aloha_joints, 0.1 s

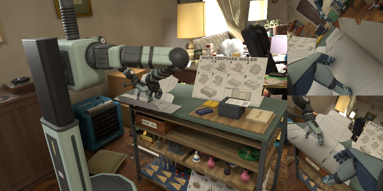R joints 87 68 59 132 16 36 -53, 402 -157 813, 0 39 -92, 100 8 3, 60, tips 13 3 105, 17 76 105, 3 75 105, -11 75 102. L joints 96 5 21 75 -18 -14 -76, 518 21 732, 2 -3 -100, -22 97 -3, 81, tips 13 11 102, 17 -89 104, 3 -90 105, -11 -90 102. Torso joints 700. Base. Camera -503 -949 1283, 68 65 -35, 66 -74 -9
[1.684, 0.093, 0.361, 1.314, -0.306, -0.240, -1.328, 1.00, 0.013, 0.011, 0.102, 0.017, -0.089, 0.104, 0.003, -0.090, 0.105, -0.011, -0.090, 0.102, 1.522, 1.184, 1.025, 2.304, 0.271, 0.621, -0.920, 0.75, 0.013, 0.003, 0.105, 0.017, 0.076, 0.105, 0.003, 0.075, 0.105, -0.011, 0.075, 0.102, 0.700, 0.000, 0.000, 0.000]

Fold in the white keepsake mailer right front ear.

[1.649, 0.083, 0.356, 1.276, -0.299, -0.262, -1.331, 0.90, 0.008, 0.005, 0.103, 0.017, -0.089, 0.104, 0.005, -0.087, 0.106, -0.011, -0.090, 0.102, 1.448, 1.151, 1.000, 2.191, 0.160, 0.562, -0.931, 0.66, 0.013, 0.004, 0.105, 0.017, 0.074, 0.105, 0.003, 0.074, 0.105, -0.011, 0.075, 0.102, 0.699, 0.000, 0.000, 0.000]
